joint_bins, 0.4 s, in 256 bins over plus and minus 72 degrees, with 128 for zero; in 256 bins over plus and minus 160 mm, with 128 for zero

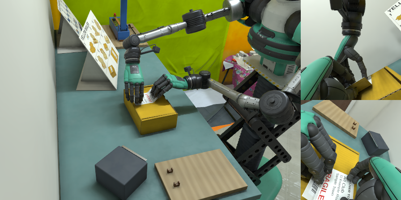R joints 79 4 -67 28 100 -70 -70, 629 -12 88, 0 3 -100, 11 99 3, 36, tips 16 21 124, 21 72 126, 4 72 125, -13 73 122, -27 75 109. L joints 48 21 -83 97 -42 -75 99, 555 -20 93, 77 -3 -64, -64 -7 -77, 0, tips 15 -40 124, 21 -52 125, 4 -53 124, -13 -54 121, -28 -51 109. Torso joints 284. Base. Camera 866 865 689, -26 -79 -56, -96 29 4

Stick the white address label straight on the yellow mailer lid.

122 142 126 158 125 131 143 95 128 128 128 128 128 128 128 128 128 128 128 128 128 128 128 128 128 128 128 128 128 128 0 128 128 128 128 128 128 128 128 128 128 128 128 128 128 128 128 128 128 128
